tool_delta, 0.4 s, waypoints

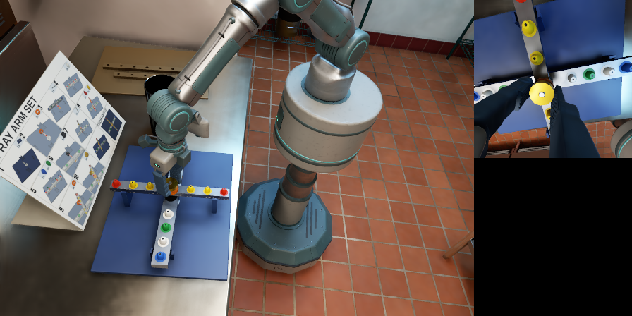R -95 774 563, 0 100 0, 49 0 87, 36. Base. Camera 1777, 7 76 64, 100 -10 0

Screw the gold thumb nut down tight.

R487494500500500604487 B500500500
